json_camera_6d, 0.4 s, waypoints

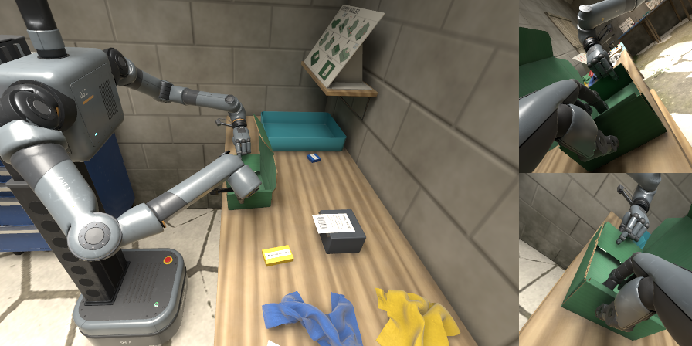R -64 88 902, -4 70 71, -2 -71 70, 0, tips 15 37 123, 24 55 123, 6 46 62, -14 43 57. L -81 -61 1090, 5 97 23, -26 -21 94, 12, tips 17 -30 124, 26 -75 125, 6 -44 74, -13 -40 67. Base. Camera 662, 5 -80 -59
{"right": {"position": [-0.064, 0.088, 0.902], "rotation": [-0.999, -0.012, -0.040, -0.020, -0.714, 0.700], "gripper": 0.000, "thumb": [0.015, 0.037, 0.123], "index": [0.024, 0.055, 0.123], "middle": [0.006, 0.046, 0.062], "ring": [-0.014, 0.043, 0.057]}, "left": {"position": [-0.081, -0.061, 1.090], "rotation": [-0.965, 0.108, -0.237, -0.256, -0.212, 0.943], "gripper": 0.012, "thumb": [0.017, -0.030, 0.124], "index": [0.026, -0.075, 0.125], "middle": [0.006, -0.044, 0.074], "ring": [-0.013, -0.040, 0.067]}, "base": [0.000, 0.000, 0.000]}

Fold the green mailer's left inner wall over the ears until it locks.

{"right": {"position": [-0.065, 0.095, 0.907], "rotation": [-0.998, -0.027, -0.053, -0.018, -0.712, 0.702], "gripper": 0.000, "thumb": [0.022, 0.069, 0.108], "index": [0.022, 0.032, 0.110], "middle": [0.006, 0.045, 0.063], "ring": [-0.013, 0.043, 0.057]}, "left": {"position": [-0.079, -0.056, 1.092], "rotation": [-0.967, 0.095, -0.237, -0.253, -0.225, 0.941], "gripper": 0.003, "thumb": [0.017, -0.038, 0.124], "index": [0.026, -0.071, 0.125], "middle": [0.006, -0.044, 0.075], "ring": [-0.013, -0.040, 0.067]}, "base": [0.000, 0.000, 0.000]}
